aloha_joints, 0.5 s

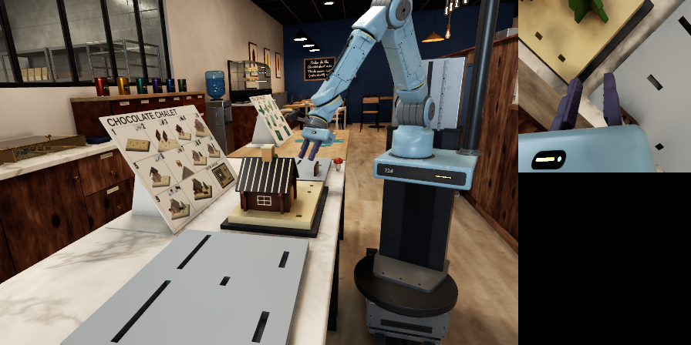R joints 7 32 -24 121 -68 -20 -107, 549 -213 922, 53 -15 -83, -25 -97 1, 30. Torso joints 505. Base. Camera 1379 256 1132, -76 -59 -27, -60 80 -5
[0.124, 0.564, -0.413, 2.108, -1.180, -0.354, -1.870, 0.42, 0.505, 0.000, 0.000, 0.000]

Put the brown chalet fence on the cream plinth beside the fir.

[0.296, 0.559, -0.423, 2.216, -1.208, -0.714, -2.162, 0.42, 0.505, 0.000, 0.000, 0.000]
